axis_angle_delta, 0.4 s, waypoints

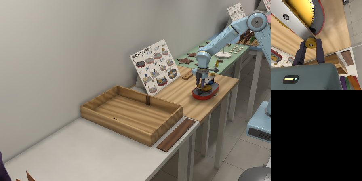R 495 145 953, 0 0 -100, -93 37 0, 29. Base. Camera -121 1568 1702, 56 -70 -46, -79 -61 -4

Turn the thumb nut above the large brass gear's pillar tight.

position: 0.9 0.8 0.0; rotation: -0.01 0.00 -1.00 51.2; gripper: 2.0
base: 0.0 0.0 0.0
